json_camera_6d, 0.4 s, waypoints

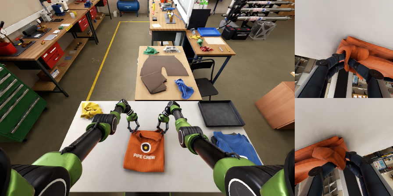R 126 281 920, -5 100 8, 95 7 -31, 0, tips 0 -10 144, 12 3 146, -12 0 145. L -119 273 929, 5 99 10, 98 -6 17, 1, tips 0 16 144, 12 -1 146, -12 -1 146. Base. Head 0 52. Camera 953, 0 -62 -79
{"right": {"position": [0.126, 0.281, 0.920], "rotation": [0.317, -0.057, 0.947, 0.947, 0.074, -0.312], "gripper": 0.000, "thumb": [0.000, -0.010, 0.144], "index": [0.012, 0.003, 0.146], "middle": [-0.012, 0.000, 0.145]}, "left": {"position": [-0.119, 0.273, 0.929], "rotation": [-0.179, -0.087, 0.980, 0.983, -0.062, 0.174], "gripper": 0.001, "thumb": [0.000, 0.016, 0.144], "index": [0.012, -0.001, 0.146], "middle": [-0.012, -0.001, 0.146]}, "base": [0.000, 0.000, 0.000], "head": [0.001, 0.902]}

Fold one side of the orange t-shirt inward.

{"right": {"position": [0.127, 0.277, 0.922], "rotation": [0.325, -0.055, 0.944, 0.944, 0.078, -0.321], "gripper": 0.001, "thumb": [0.000, 0.019, 0.127], "index": [0.012, -0.021, 0.132], "middle": [-0.012, -0.021, 0.133]}, "left": {"position": [-0.120, 0.270, 0.931], "rotation": [-0.187, -0.088, 0.978, 0.981, -0.066, 0.181], "gripper": 0.000, "thumb": [0.000, -0.012, 0.129], "index": [0.012, 0.022, 0.132], "middle": [-0.012, 0.019, 0.133]}, "base": [-0.001, 0.000, 0.000], "head": [-0.002, 0.918]}
